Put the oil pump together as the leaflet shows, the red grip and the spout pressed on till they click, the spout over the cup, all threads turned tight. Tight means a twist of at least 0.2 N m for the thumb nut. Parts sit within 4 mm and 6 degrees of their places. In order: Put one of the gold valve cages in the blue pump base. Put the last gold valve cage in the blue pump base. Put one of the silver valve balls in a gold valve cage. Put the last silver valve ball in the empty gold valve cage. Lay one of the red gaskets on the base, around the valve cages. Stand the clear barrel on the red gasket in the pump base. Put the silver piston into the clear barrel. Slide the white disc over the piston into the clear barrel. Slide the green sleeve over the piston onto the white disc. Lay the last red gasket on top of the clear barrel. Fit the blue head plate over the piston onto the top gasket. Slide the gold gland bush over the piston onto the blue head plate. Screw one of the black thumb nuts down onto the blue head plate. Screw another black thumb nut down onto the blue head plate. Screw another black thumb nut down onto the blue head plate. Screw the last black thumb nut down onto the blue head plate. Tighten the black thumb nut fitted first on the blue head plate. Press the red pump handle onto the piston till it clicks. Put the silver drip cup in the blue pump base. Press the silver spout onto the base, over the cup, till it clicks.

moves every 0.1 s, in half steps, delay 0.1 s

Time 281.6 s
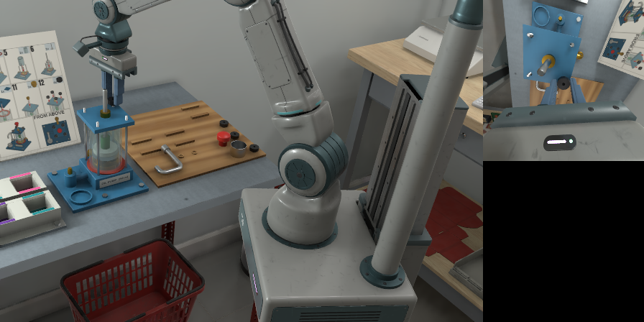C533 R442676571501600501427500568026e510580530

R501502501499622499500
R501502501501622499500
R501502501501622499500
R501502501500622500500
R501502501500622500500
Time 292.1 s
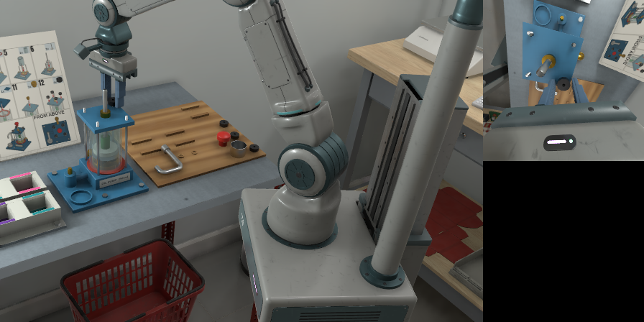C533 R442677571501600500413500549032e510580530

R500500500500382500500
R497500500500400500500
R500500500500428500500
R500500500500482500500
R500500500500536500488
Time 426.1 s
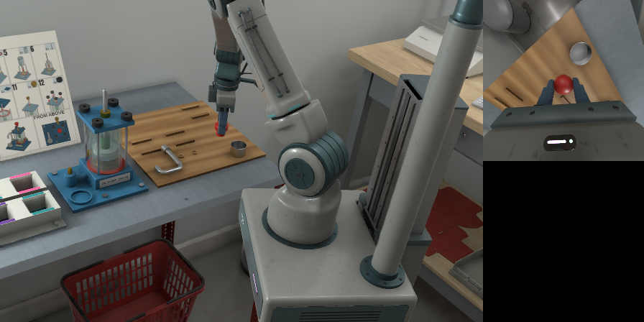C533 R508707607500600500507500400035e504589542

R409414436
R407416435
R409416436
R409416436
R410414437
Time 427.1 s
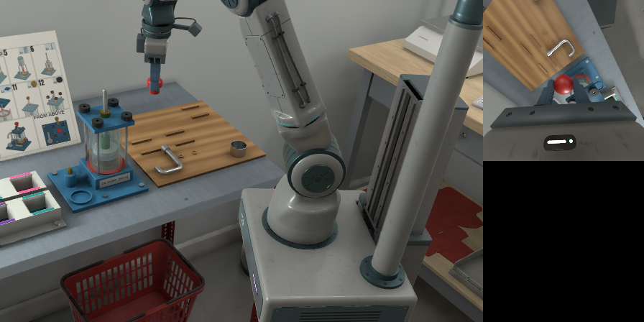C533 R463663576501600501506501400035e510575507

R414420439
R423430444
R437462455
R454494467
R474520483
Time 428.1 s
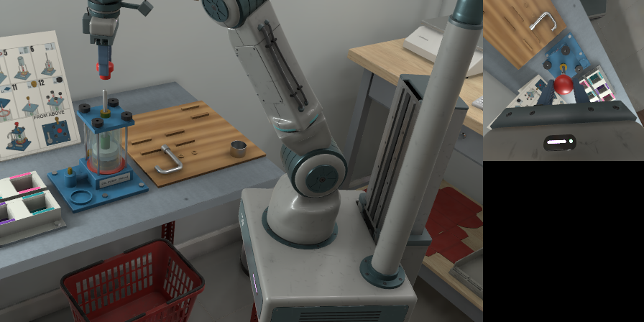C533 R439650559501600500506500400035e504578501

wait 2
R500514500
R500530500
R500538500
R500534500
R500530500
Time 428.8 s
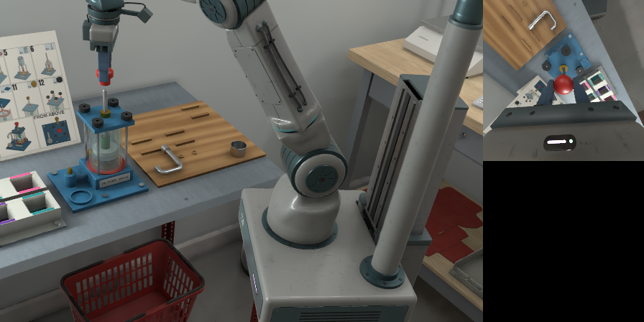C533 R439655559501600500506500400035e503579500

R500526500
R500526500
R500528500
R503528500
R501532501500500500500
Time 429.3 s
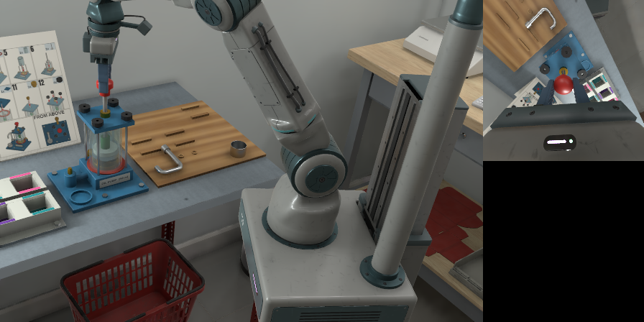C533 R439661559500600500506500400036e501580500

R500534500
R500532503
hold
hold
R501522501
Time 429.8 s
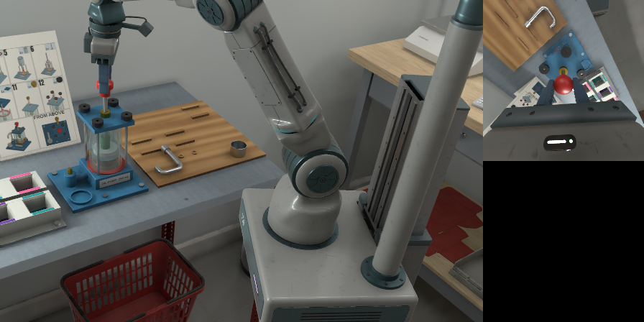C533 R439661559499600500506500400036e502580501

R501510501
R500498503
R501490501
R501488501
hold
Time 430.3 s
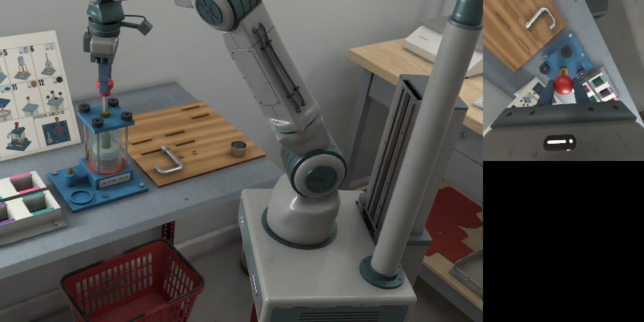C533 R439660559500600500506500400036e502580501

hold
R500498500
hold
R500490500
R500474500
R501460501
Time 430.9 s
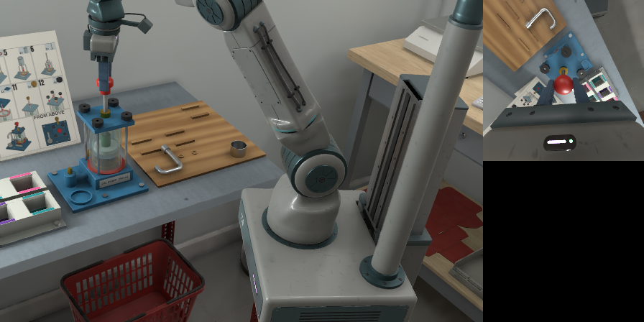C533 R439659559500600500506500400036e502580501

R501454501
R500458500
R500468500
R500480500
hold
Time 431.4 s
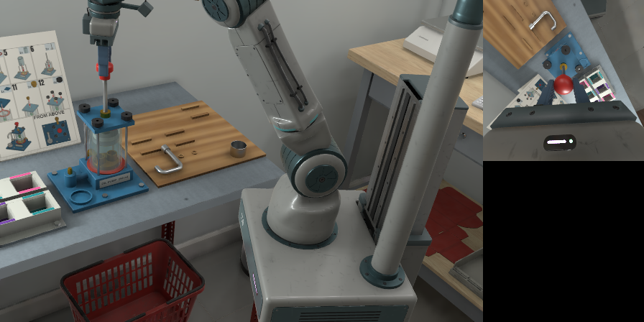C533 R439650559500600500506500400036e505578501

R501494501
hold
hold
hold
R500510500
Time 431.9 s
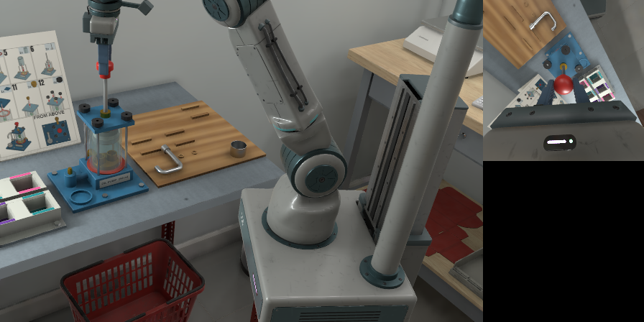C533 R439649559500600500506500400036e505578501

R501528501
R501546501e484510493
R501552501
R500542500
R501528499
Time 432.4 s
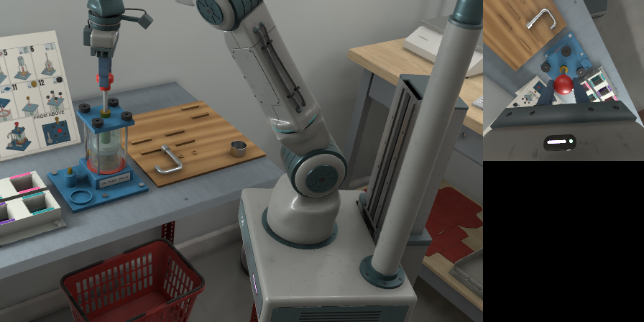C533 R439657559500600500506500400036e502580500

R501512501
hold
hold
hold
R501500499503500500512
hold
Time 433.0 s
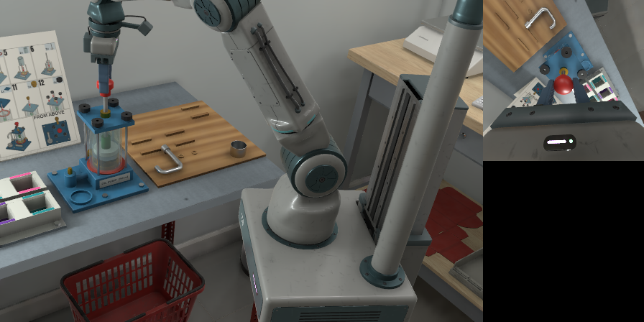C533 R440661559500600500506500400036e501580500

R500500500
R499500501500500500500
R500498500
R500484500
R501466499
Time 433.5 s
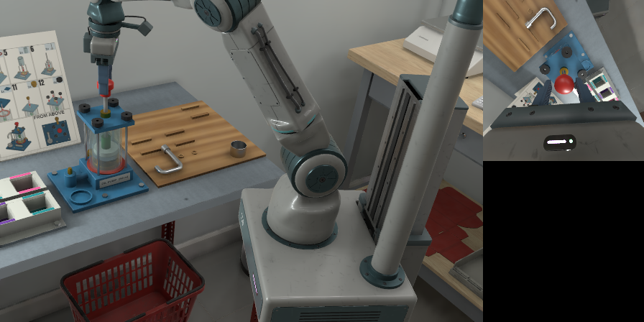C533 R440661559500600501506501400048e501580500

R500446500
R504438501
R519458510499498499500
R537492519500496497500
R564530532500496497500
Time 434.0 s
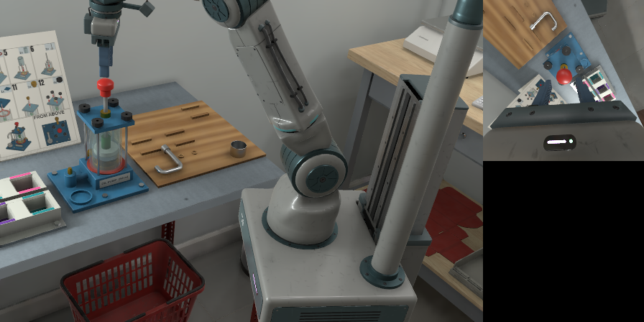C533 R441650559500600500507500400048e505578500

R583554541501494496507
R597568547500494494500
R598572548500492494500
R598574548501492496500
R600572550501492496500
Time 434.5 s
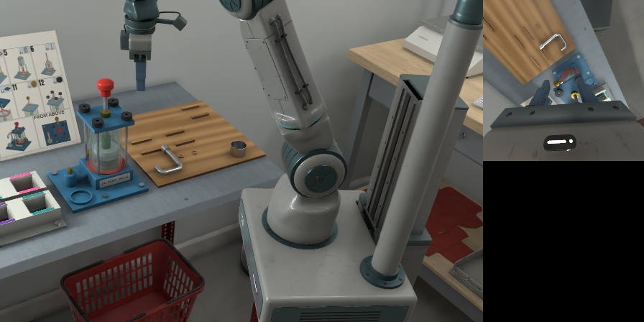C533 R458660568504600500511500401055e511575504

R601572548501492493500
R600572550501492493500
R598574548503492494500
R598572548501494496500
R598572548501494496500
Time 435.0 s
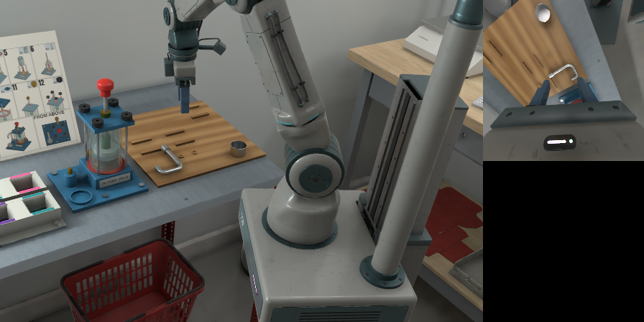C533 R486681582508600502519500402055e511575512

R600572550503494494500
R600574550503492494500
R597572547503492494500
R587566543501494496500
R570560535501496496500
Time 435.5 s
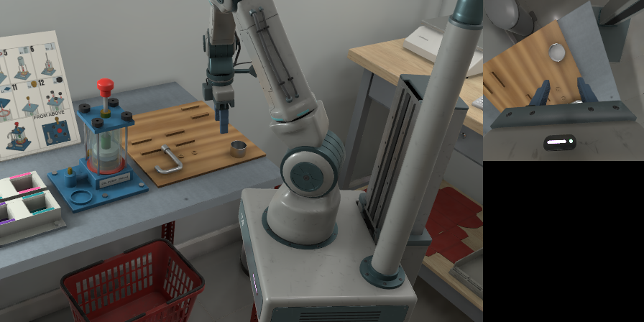C533 R511699594512599503525500403055e507581527

R547546523
R527530512
R511514506
hold
hold
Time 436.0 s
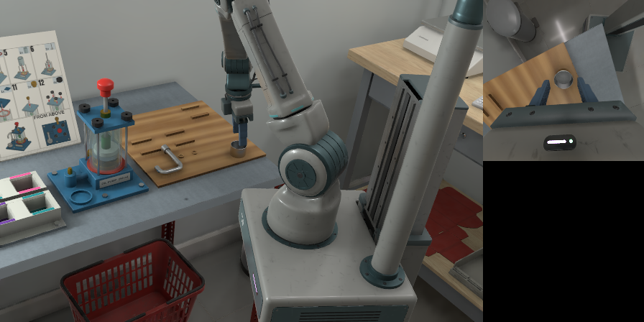C533 R522709599514599504527500404055e506586539

hold
hold
R500510500
R500520500
R500532500
R500534500
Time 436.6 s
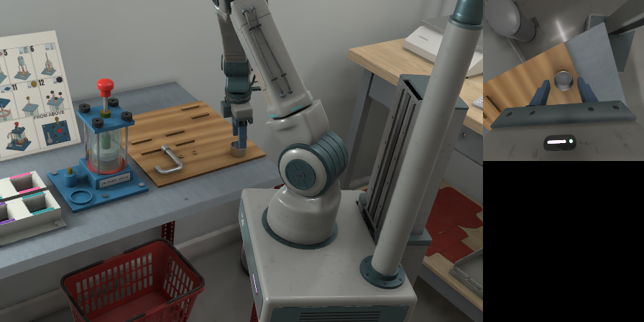C533 R522712599514599504527500404055e505587540

R499530499
R500520500
hold
hold
R500500500500498500500
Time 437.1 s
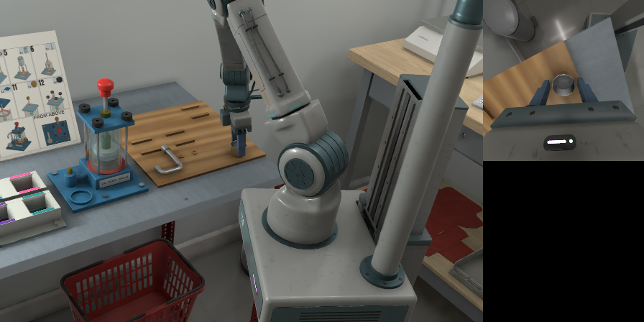C533 R522718599514599504527500404055e504590544

R500500500500498500485
hold
hold
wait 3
R499482499
R499462499
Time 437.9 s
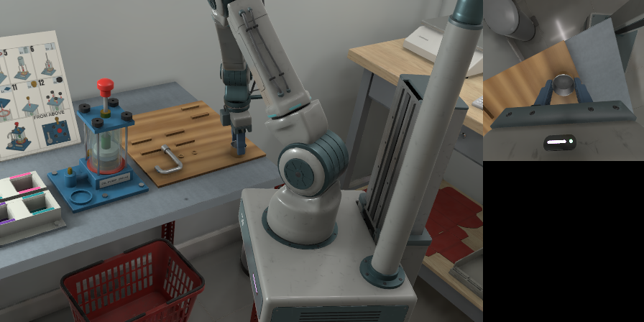C533 R522718599514599504528500404042e504590544

R500426500
R500398500
R500376500
R500370500
R500366500
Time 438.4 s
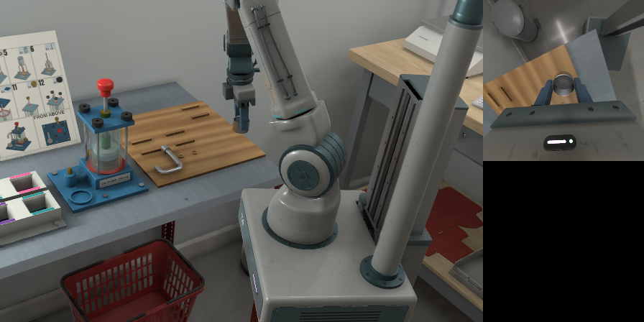C533 R522695599514599504528500404042e510580532

R500366500
R493368496
R481374487
R456400468499496499500
R429428447500494500500
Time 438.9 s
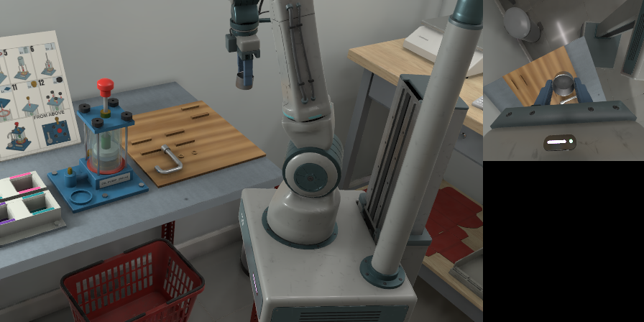C533 R519662597514599504528500404042e525570517

R404462432500494500500
R394482425500492500500
R390496421499492499500
R390498421499492499500
R390498421499492501500
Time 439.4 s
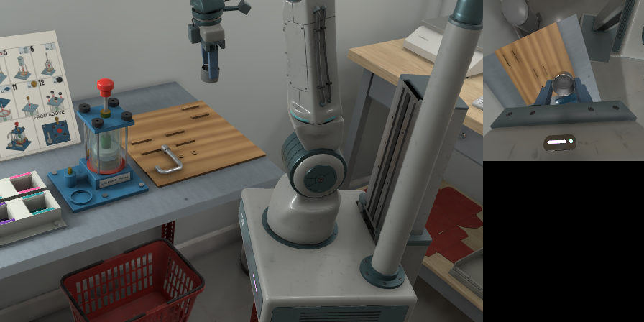C533 R498655582514599505533500406042e533567508

R393496421499492501500
R393496421499492501500
R390496421500492500500
R390496421500492500500
R392496422500492500500
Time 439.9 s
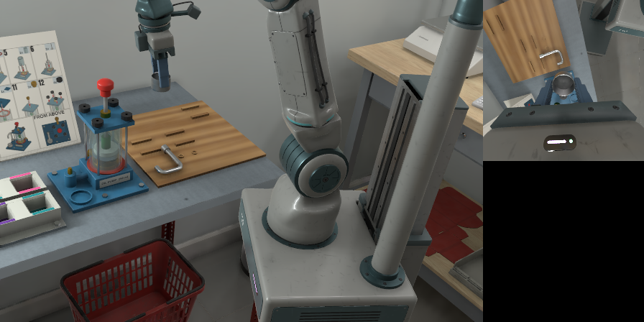C533 R468654560514599507540500408042e524569502

R393496421499492501500
R392498422499492501500
R392504422500492500500
R399516426500492500500
R419544440500494500500
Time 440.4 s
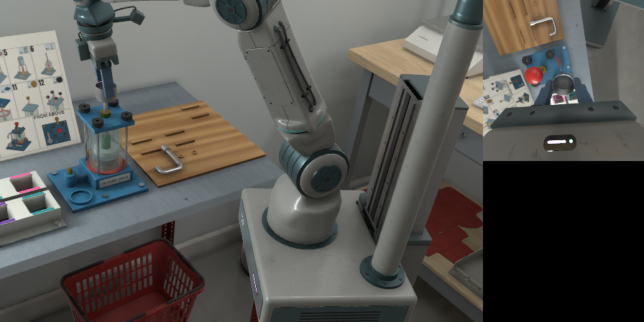C533 R441654541514599507546500411042e509576494

R442574460500496503500
R469598478
R489610492
R499614501500500500500
R501616504
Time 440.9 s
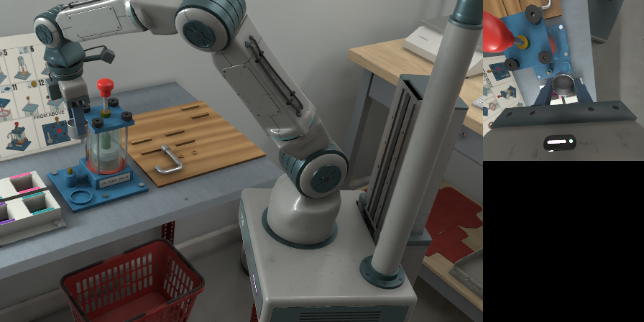C533 R430673533513599508549501413042e496585489

R501614501
R501612499
R501606499
R500596500
R500570503
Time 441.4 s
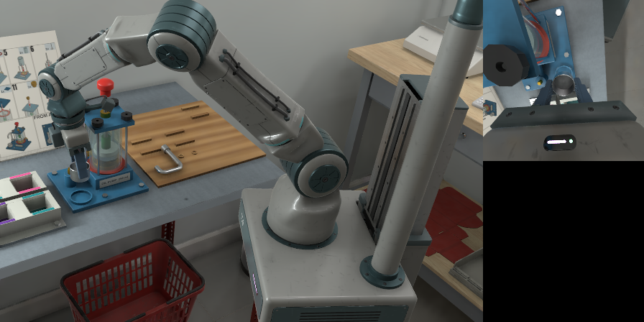C533 R430701533513599508549500413042e485595488

R500544500
R500518500
R500506500
hold
hold
hold
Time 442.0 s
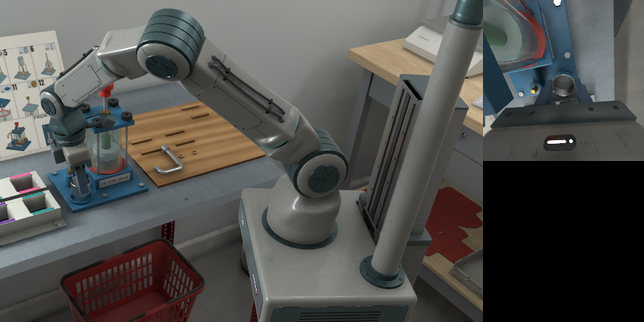C533 R430712533513599508549501413042e480600489

R499510499
R500520497
R500526497
R500522500
R500514500
hold
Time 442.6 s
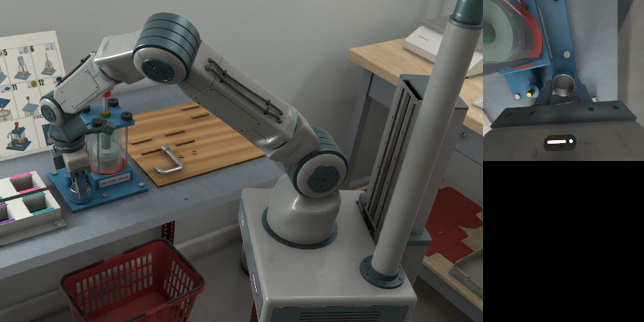C533 R430716533513599508549500413042e479603489

hold
R500500500
hold
hold
R500500500501500501510
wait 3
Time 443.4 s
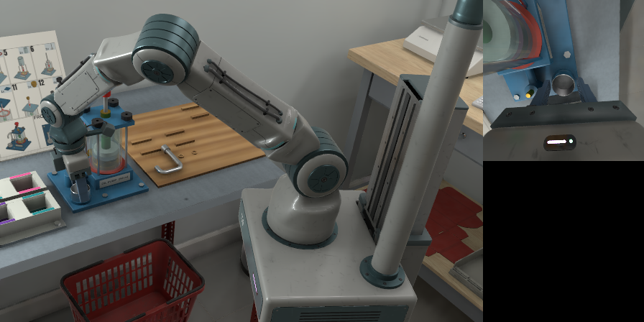C533 R430717533512599508549501413052e479603489

R500490500
R500474500
R500444500
R500412500
R500384500
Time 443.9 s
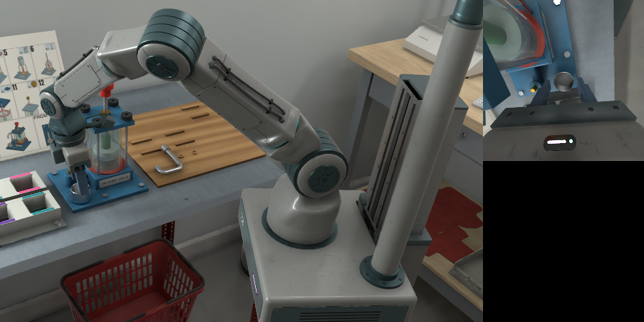C533 R430712533512599508549501413052e481600488

R500370500
R501364501
R500364500
R501364501
R503366503499502499500
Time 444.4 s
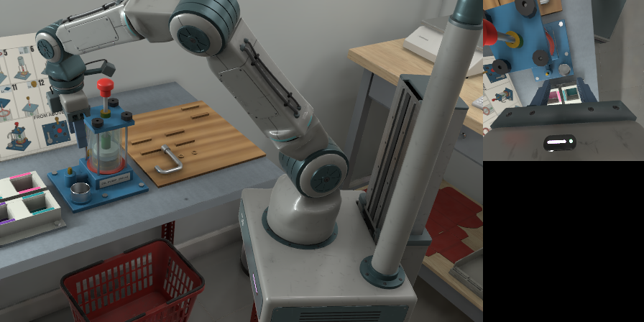C533 R430680533512599508549502413052e494587488

R511380511496510504500
R523404525492522514500
R536438541490536524500
R547470555489548531500
R542494549492544528500
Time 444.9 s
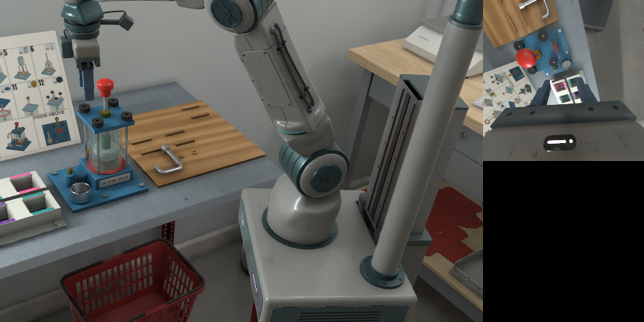C533 R435653539501600502532502405052e507577493

R523502528495524517500e528486500
Re494504477
Re478514468
R499500499501500499472e478516468
R513500518500514508500e503502480
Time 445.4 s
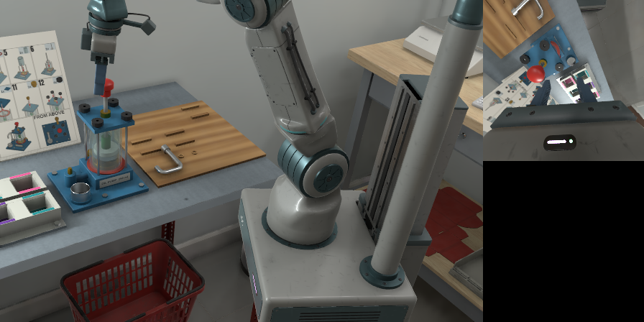C533 R439653543490600499517501401052e513574492

R532502542499536524500e545478502
R552504564498552537500e582462522
R559502574502558541500e599462530
R555504573506556540500e602468530
R550506569509554537500e582478513
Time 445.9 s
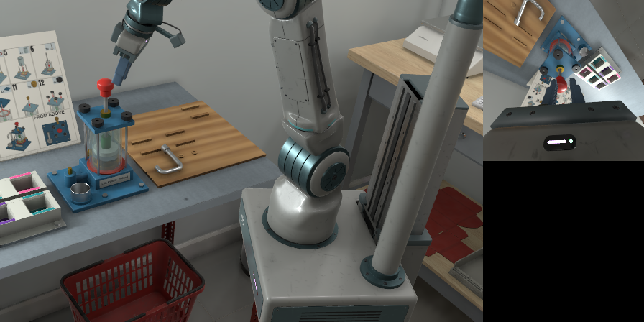C533 R449653556467594507481501402024e525569493

R552506570513552535500e549490481
R553502572517554534500e526498459
R556502574522556532500
R563506578524558532500
R563524576524552527500
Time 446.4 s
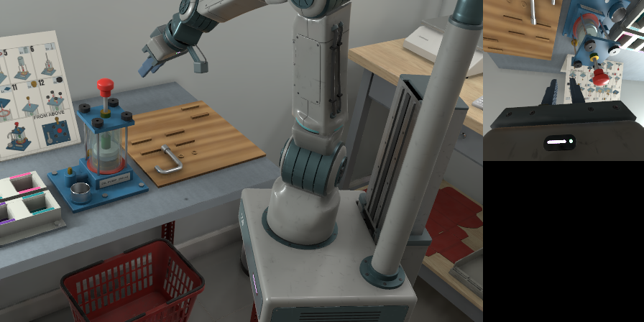C533 R462654574451578539439500421024e538567490

R554554562521542518500
R540586545514528511500
R523606525509514506500
R511610514
R507612507503502500500
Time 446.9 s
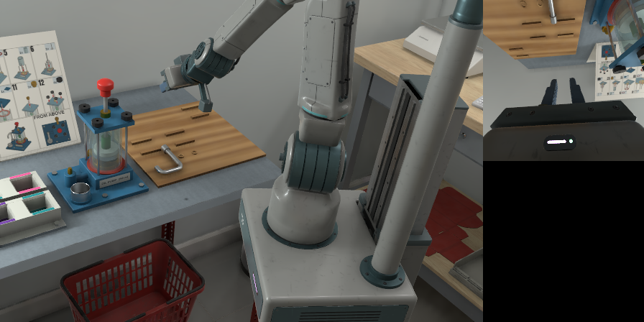C533 R473672586455565561420500440024e547566515

R506616508
R507618507
R507612507500500500500e489612666
R507604507e497620646
R506588506
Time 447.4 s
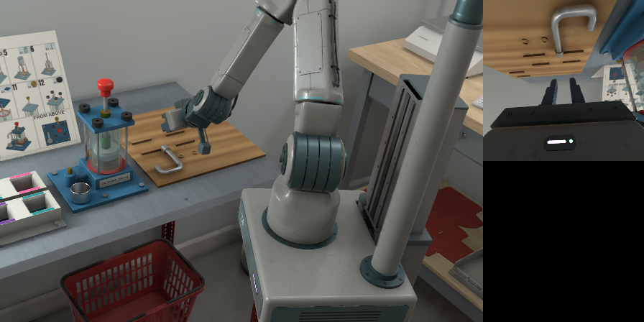C533 R474701587455565561420501440024e546585562

R503562503
R503536500
hold
R501504501
hold
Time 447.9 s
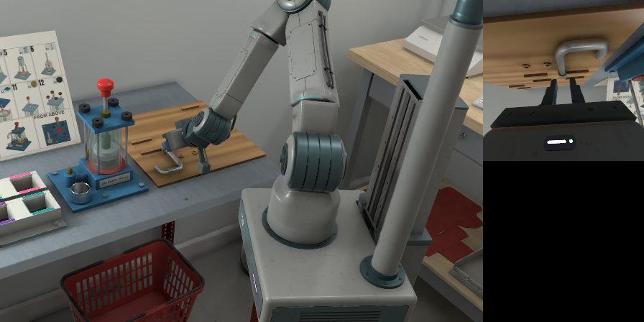C533 R475712588455565561420500440024e545603578

hold
hold
R500508500
R499518501501500501500e505534524
R500528503e513556538
R500530503e520564542
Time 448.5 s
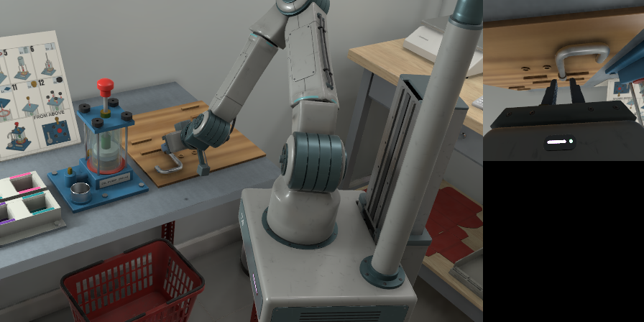C533 R475714588455564562420500440024e545605580

R500526500e517554534
R501518499e514540522
R500508500e509522511
hold
R499500499
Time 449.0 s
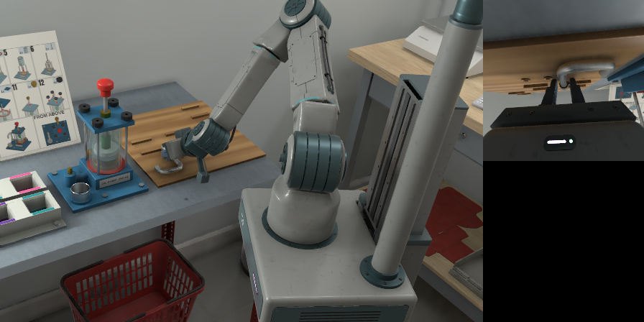C533 R475719588454564562420500440024e549616587

hold
R501500499500502500476
R500500500
R500500500500500500500
hold
R500500500
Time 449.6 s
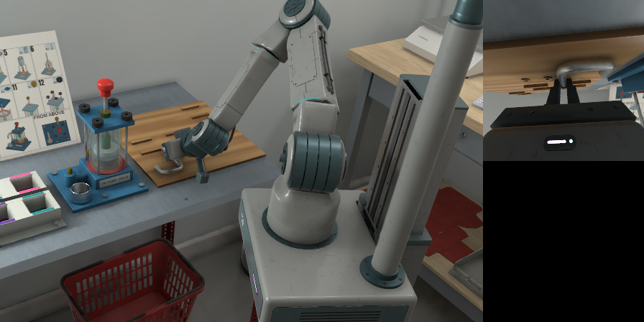C533 R475719588455564562419500441011e549617588

hold
hold
R500486500
R500470500
R501456499496500496500
R501448499489500492500e518418447
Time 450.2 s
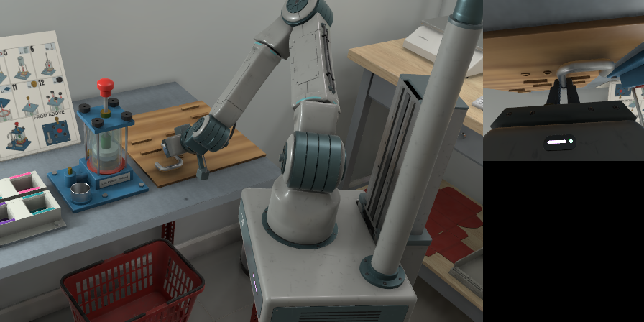C533 R475716588455564562419500441011e550614586

R504428499480500486500e520376408
R507412496474500480500
R507414493474500480500
R501430493479500485500
R500442497480500486500
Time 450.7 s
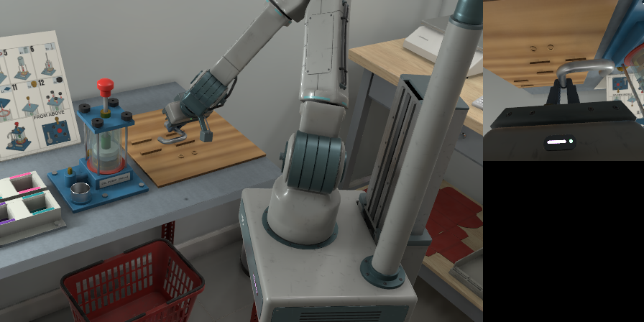C533 R476697587465579550420501441011e553586563

R501442499481502487500e493448410
R501438496483502489500e518470445
R504440496481500487500e544496490
R504442496480500486500e557512519
R506434494477500483500
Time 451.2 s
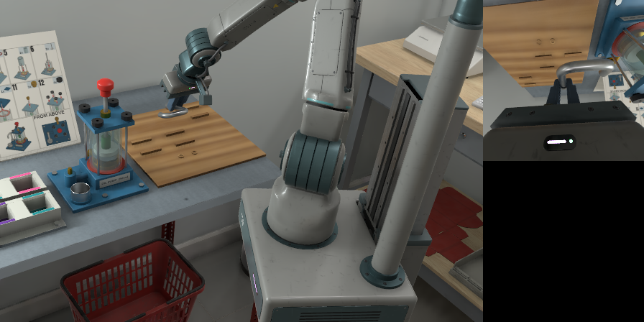C533 R477682587474589537419501441011e556574544

R506412491471500481500
R507392490467498476500
R504384487464498474500
R494390483466490475500
R474406472471478478500
